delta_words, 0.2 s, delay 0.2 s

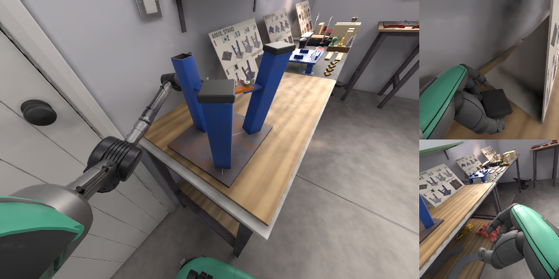R 447 204 -9, -63 58 52, 56 -12 82, 18, tips 15 24 124, 15 70 125, 6 44 74, -10 40 66, -21 39 59. L -36 321 666, 74 64 20, 27 -1 -96, 46, tips 15 -5 125, 15 -89 126, 6 -44 74, -10 -40 66, -21 -39 59. Base. Head 21 32. Camera 387, -6 71 70, 100 9 0

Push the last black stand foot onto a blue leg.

R right 0t500500500i500500500m500501499r500500500l500500500 L right 11 down 16 away 2 tipaway 0 close 4t500495500i500504500m500500500r500500500l500500500 B500500500
